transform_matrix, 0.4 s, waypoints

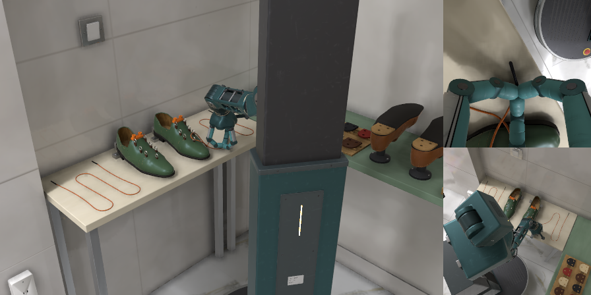R 383 109 7, 0 0 -100, -89 45 0, 0, tips 0 -7 136, 7 4 137, -7 4 136. Base. Camera -1231 386 934, 86 -14 -49, -17 -99 -1
matrix: -0.453 -0.892 -0.002 0.383 -0.892 0.453 0.003 0.109 -0.002 0.003 -1.000 0.007; gripper: 0.000; thumb: 0.000 -0.007 0.136; index: 0.007 0.004 0.137; middle: -0.007 0.004 0.136
base: 0.000 0.000 0.000

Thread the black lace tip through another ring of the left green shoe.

matrix: -0.452 -0.892 -0.003 0.383 -0.892 0.452 0.002 0.109 -0.001 0.004 -1.000 0.022; thumb: 0.000 -0.004 0.134; index: 0.002 0.001 0.134; middle: -0.004 0.002 0.134
